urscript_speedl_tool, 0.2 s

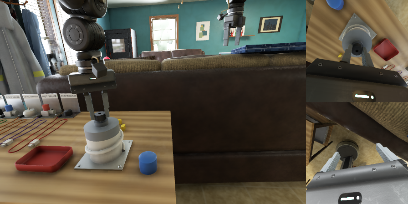R 400 -5 825, 0 100 0, 77 0 64, 110. L -162 171 402, 0 100 0, -94 0 -34, 29. Camera 311, -2 33 94, 100 5 0

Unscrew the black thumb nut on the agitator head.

speedl(in_tool([0.000, 0.000, 0.000, 0.00, 0.00, 0.00]), a=5) # right
rq_move(0) # right
speedl(in_tool([0.000, 0.000, 0.000, -0.02, -0.01, -2.00]), a=5) # left
rq_move(255) # left
